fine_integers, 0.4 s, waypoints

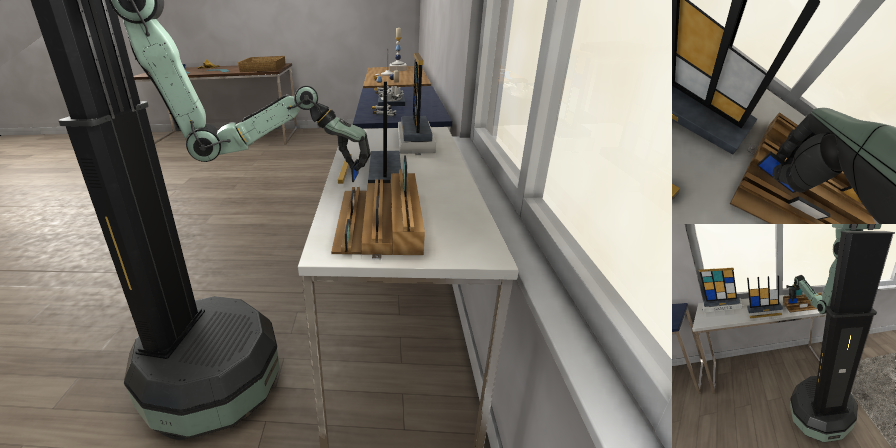R 608 202 918, 9 2 -100, 99 7 9, 1, tips 20 45 149, 27 65 150, 5 65 149, -16 64 144. Base. Camera 876 -1089 1381, -23 86 -46, 97 23 -5
60849,20175,91793,21077,22571,1153,75,2001,4532,14852,2667,6547,15006,549,6488,14942,-1624,6395,14447,0,0,0

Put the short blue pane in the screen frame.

59988,22904,100551,19926,21808,4941,0,2145,6143,14298,2653,5429,14597,507,6101,14766,-1531,6402,14445,0,0,0
